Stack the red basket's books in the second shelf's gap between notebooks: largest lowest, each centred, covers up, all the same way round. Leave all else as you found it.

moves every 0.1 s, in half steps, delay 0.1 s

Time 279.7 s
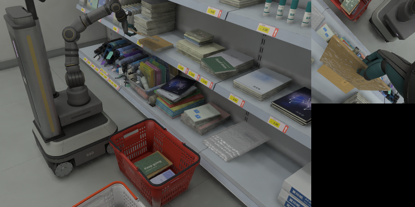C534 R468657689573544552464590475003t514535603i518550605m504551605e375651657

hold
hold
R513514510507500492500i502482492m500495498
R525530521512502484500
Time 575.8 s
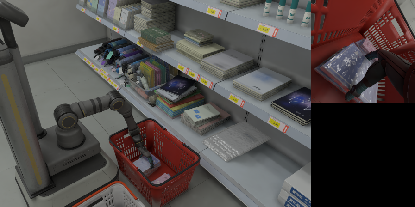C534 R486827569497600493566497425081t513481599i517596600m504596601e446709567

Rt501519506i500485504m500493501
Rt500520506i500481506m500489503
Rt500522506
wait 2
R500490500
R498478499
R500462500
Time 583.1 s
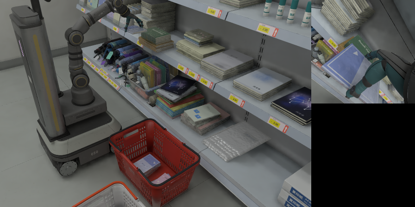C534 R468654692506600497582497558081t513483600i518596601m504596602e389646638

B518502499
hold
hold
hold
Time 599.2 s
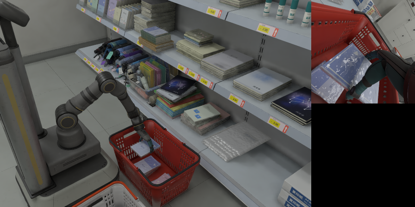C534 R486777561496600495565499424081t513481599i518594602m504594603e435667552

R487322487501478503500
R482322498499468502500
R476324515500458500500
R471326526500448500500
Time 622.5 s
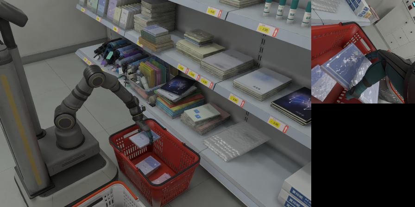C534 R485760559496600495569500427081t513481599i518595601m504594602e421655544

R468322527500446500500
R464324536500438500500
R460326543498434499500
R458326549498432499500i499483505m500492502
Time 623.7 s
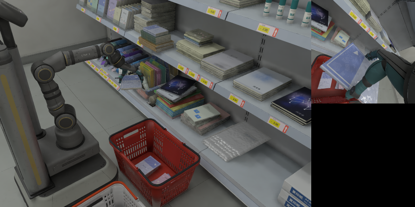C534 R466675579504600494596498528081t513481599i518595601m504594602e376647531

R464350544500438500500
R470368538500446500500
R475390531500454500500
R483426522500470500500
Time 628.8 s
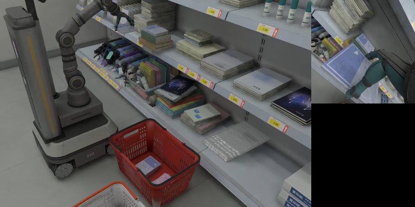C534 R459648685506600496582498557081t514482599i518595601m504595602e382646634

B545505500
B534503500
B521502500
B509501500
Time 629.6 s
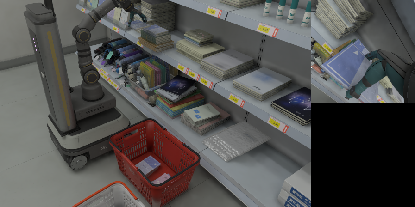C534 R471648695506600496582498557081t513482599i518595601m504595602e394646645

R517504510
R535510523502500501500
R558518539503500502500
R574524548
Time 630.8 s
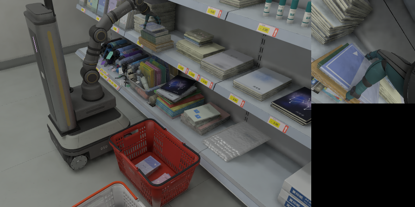C534 R496658712504600499582497558081t513480599i517594602m504594602e418650657

R525518517
R516516509500500500500t503517506i499490503m500494501
R507512504t499505502i500497501m500498500
Rt499500500i500501500m500501500
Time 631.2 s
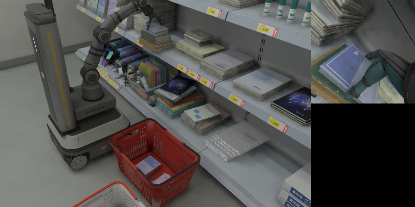C534 R499660715504600500582497558081t515480599i517595601m504594603e420651659

Rt498499499i500501499m500501499
Rt498498498i500501499m500502498
Rt501497498i500501499m500502498
Rt501495496i500506495m500506496
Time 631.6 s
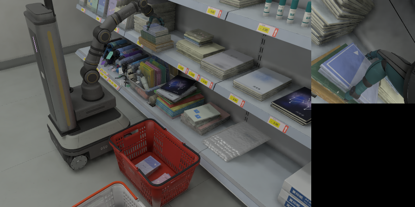C534 R499661715504600499582497558081t514478597i517597600m504596601e420651659

Rt498492493i500510493m500510494
Rt498496496i500508494
hold
R499498497501500498500
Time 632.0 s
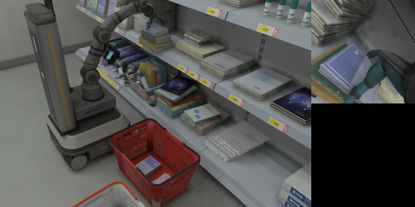C534 R499661715504600499582497558081t513471592i517606593m504606595e420651659

R496488495505500491500t500501501
R487476490511500485500
R473470479511500485500
R455468467
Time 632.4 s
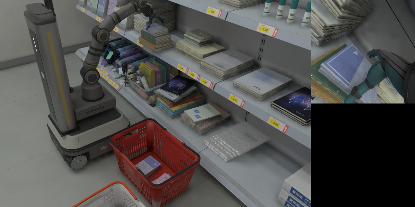C534 R498659714509600503581491558081t513472593i517607593m504606595e415649656

R433468452501500498500
R416466442497500505500
R406466436494500510500
R405466433493500512500
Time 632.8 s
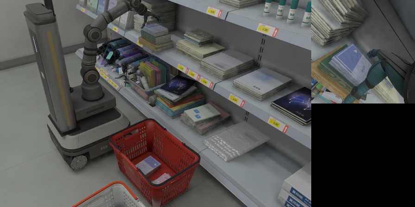C534 R486653705510599503581490558081t513472593i517607593m504606595e403646650

R414468441492500509500
R430474450493500508500
R454484468496500507500
hold
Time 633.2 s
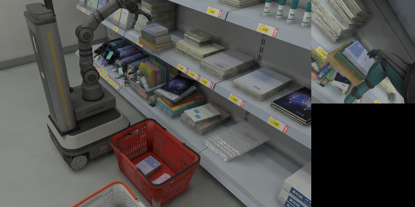C534 R474649697506600500582495558081t513472593i517607593m504606595e395646646

hold
hold
hold
hold
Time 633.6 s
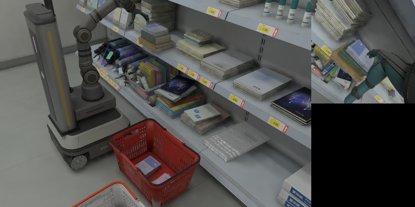C534 R472648696504600500582497558081t513472593i517607593m504606595e395646645

B497500500
B490498501
R501498498 B478496502
B466494503
B456492504
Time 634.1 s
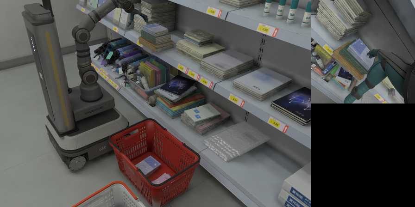C534 R468648692504600500581497558081t513472593i517607593m504606595e389646640

B448490505
B441489505
B436489505
B434488506
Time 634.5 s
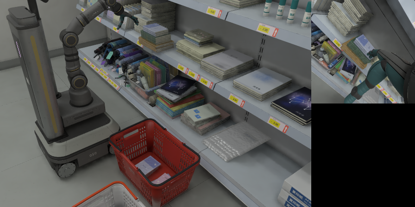C534 R449648674504600500580497559081t513472593i517607593m504606595e372646622

B434488506
B436488506
B440489505
B447490505
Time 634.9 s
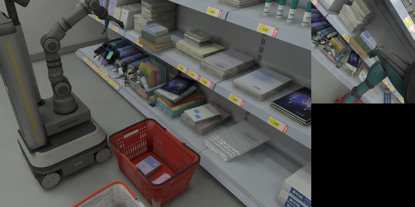C534 R431648657504600500580497561081t513472593i517607593m504606595e354646602

B456492504
B466494503
B476496502
B488498501
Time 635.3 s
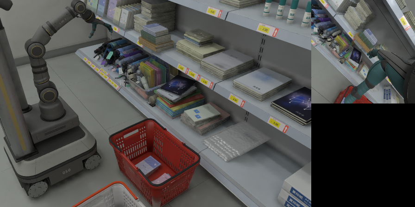C534 R418648644504600500579497561081t513472593i517607593m504606595e343646590

hold
hold
hold
hold
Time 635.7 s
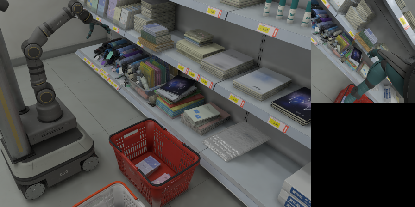C534 R418648644504600500579497561081t513472593i517607593m504606595e342646590

hold
B500499500
B500492500
B500480500
B500467500
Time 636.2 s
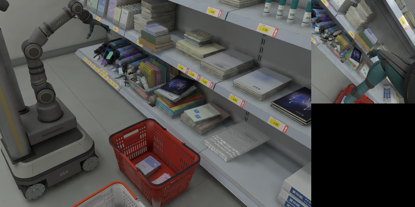C534 R419648642504600500579497561081t513472593i517607593m504606595e345646587

B500456499
B500447499
B501440500
B501435500
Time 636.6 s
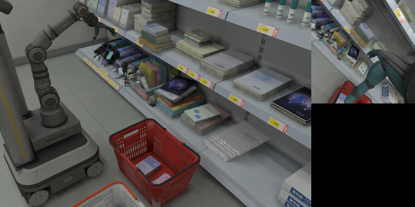C534 R431648627504600500579497561081t513472593i517607593m504606595e358646570

B500433499
B500434499
B500438500
B501443500
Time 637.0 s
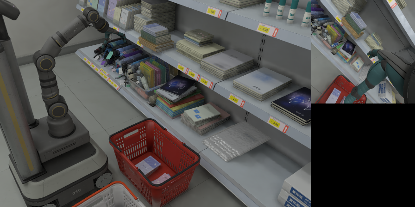C534 R449648605504600500579497561081t513472593i517607593m504606595e375646549

B500451500
B500461499
B500472499
B500485500
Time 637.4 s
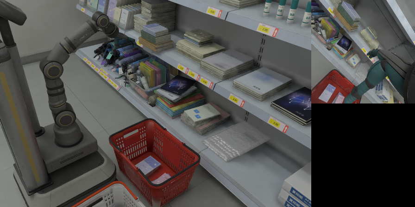C534 R461648589504600500579497561081t513472593i517607593m504606595e386646535

hold
hold
hold
hold
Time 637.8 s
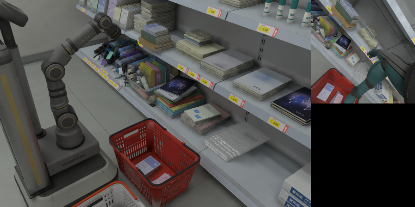C534 R462648588504600500579497561081t513472593i517607593m504606595e387646534

R508530491500512500500t500499499m500501499
R515562481499524502500
R523596472499538502500
R527618465499548502500
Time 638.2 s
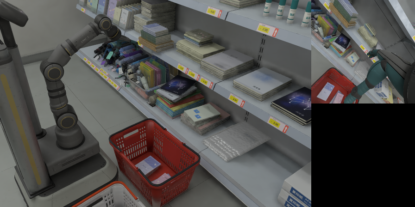C534 R464655586504600499585497553081t513472592i517607593m504607594e383646533

R531638458499556502500
R534652455497562501500
R538662453497566501500
R539668451497568501500
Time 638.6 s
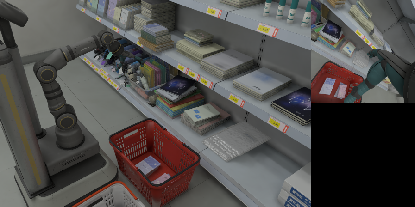C534 R469678579502600498597498523081t513472592i517607593m504607594e377647532

R540670449497568501500
R538670448499568502500
R537670450499568502500
R537668450499568502500
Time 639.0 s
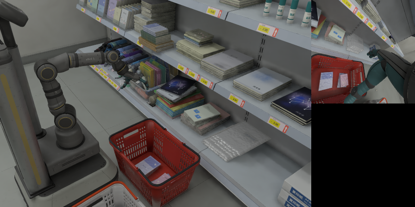C534 R474702572500600496600499490081t513472592i517607593m504607594e381646536

R537668450499568502500
R537668450499568502500
R536670454497566501500
R536672459497564501500
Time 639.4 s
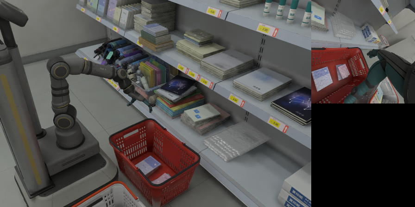C534 R480729564497600496589501455081t513472592i517607593m504607594e400647539

R531674467498556499500
R527676477498550499500
R519678489498540499500
R514680500498530499500e625600550
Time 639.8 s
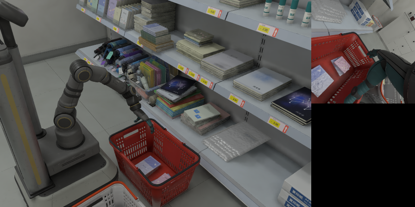C534 R486760559495600496569501428081t513472592i517607593m504607594e424657545

R509680513498520499500e610612554
R505680522499512497500e595622556
R499678531499506497500
R497676534
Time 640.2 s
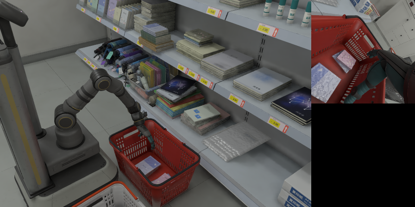C534 R487788562495600495562499422081t513472592i517607593m504607594e440675554

R496664536
R497650531
R497624527499500497500e519614536
R496600521
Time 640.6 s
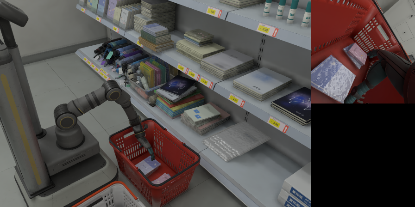C534 R486810566495600495562499422081t513472592i517607593m504607594e446696563

R499564513
hold
hold
hold
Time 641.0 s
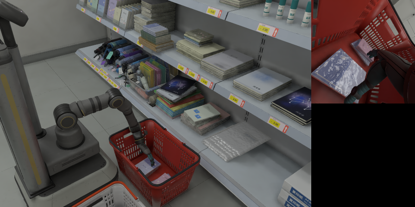C534 R486821569496600494562498422081t513472592i517607593m504607594e447704565

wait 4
R499498502
hold
hold
R501518503502496501500t500501501i500498501m500499500
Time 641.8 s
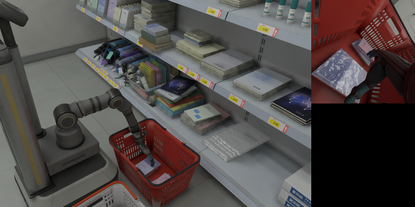C534 R486821569496600494562498422081t513472592i517607593m504607594e446704565

R504538505502492501500t500506504i500495503m500497501
R506554506502488501500t500502501i500498501m500499500
R507556507500488500500t500507504i500495503m500497502
R506550506500490500500t500512506i500492504m500495502
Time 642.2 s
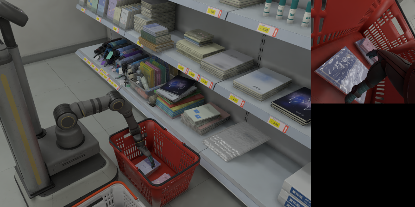C534 R487828570496600495566499425081t513476595i517603595m504605594e446710566

R504540505t500513506i500491504m500495502
R501532503t500494497i501505498m500502500
R500528500
R500520500
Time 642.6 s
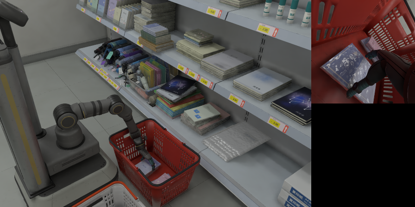C534 R487834570496600494568499427081t513476595i518603595m504605596e446716566

Ri500502498
hold
Rt500502501i500495503m500497502
Rt500507505i500490507m500491506
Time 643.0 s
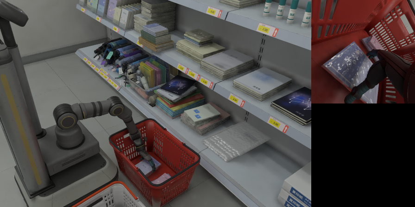C534 R487835570496600495568499427081t513475595i518602596m504604597e446718566

Rt500512507i500489507m500488508
Ri500488507m500488507
Rt500502501i500501499m500488504
Rt500503500i500493502m500498499
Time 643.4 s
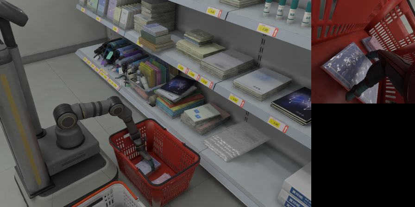C534 R487835570496600494568498427081t513479598i518597600m504595603e446717567

Rt500513504i499488503m500497499
Rt501522507i499483505m500494500
Rt500520506
Rt500522506i500481505m500490502
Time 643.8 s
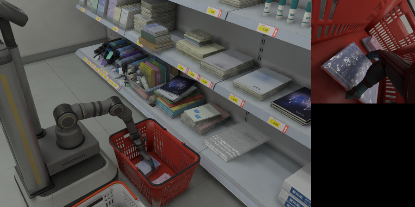C534 R487835570496600495568499427081t513482599i518595600m504595602e446717567

Ri500481506
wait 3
R500490500
R500478500
R500464500
R500450500
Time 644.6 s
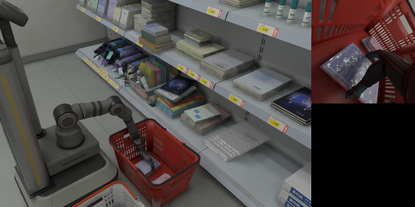C534 R487833570496600495568499427081t513482599i518595601m504595602e446715567

R501430498e505432489
R499414497e504418483
R501396491
R501384484499502502500
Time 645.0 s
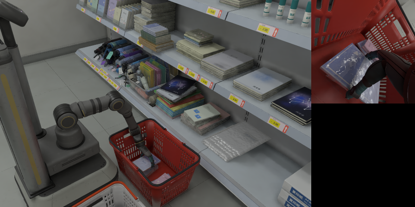C534 R487820570496600495568499427081t513482599i518595601m504595602e446703565

R500366474501504503500
R498350466501506503500
R497338460502506501500e460364444
R498332458500506500500e448368436
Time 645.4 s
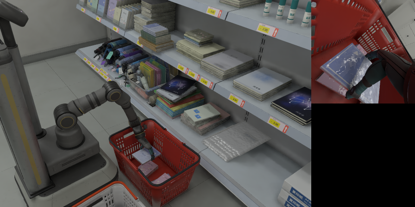C534 R487798565495600496566500425081t513482599i518595601m504595602e443683559

R497330460499502502500
R494328465499498502500
R491326473499490502500
R488326482499482502500
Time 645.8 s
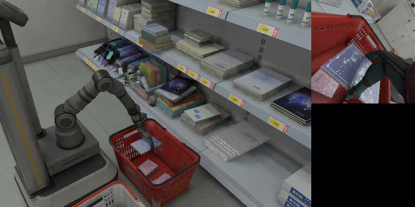C534 R487775560495600496566500425081t513482599i518595601m504595602e431663549

R482326495499472502500
R478326505500464500500
R475328517500454500500
R471328527500446500500t499522506i499482505
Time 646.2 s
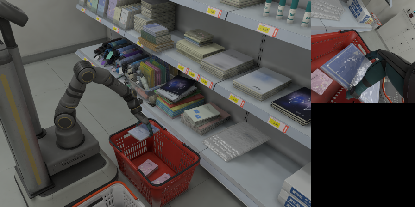C534 R484747559496600495576500436081t513482599i518595601m504595602e411650542

R469330533500440500500
R468330539500436500500
R467330540500434500500
R466330542500434500500
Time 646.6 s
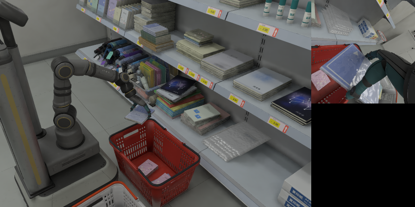C534 R479721564498600494593500463081t512481599i518595601m504594602e389646537

R466330542500434500500
R467330540500434500500
R467330540500432500500
R467330540500432500500
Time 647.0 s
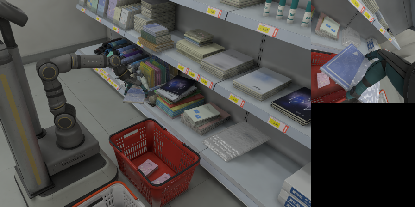C534 R473691571501600494600500502081t512481599i518594602m504594602e378646533

R467332540501432498500
R468334539501434498500
R469344537501438498500
R471358534500444500500
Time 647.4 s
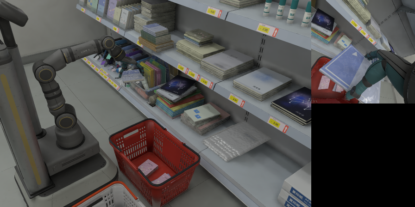C534 R468665578503600495593499537081t512481599i518594602m504594602e379646532

R474376529500450500500t501524506i499484504
R479394525500458500500
R487428516500470500500
hold
